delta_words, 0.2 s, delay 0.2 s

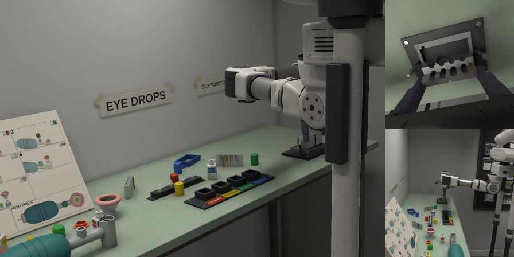R 389 418 1551, 2 100 -2, 74 0 67, 89. Base. Camera 485, -2 23 97, 100 8 0

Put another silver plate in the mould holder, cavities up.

R down 11 close 11 B500500500
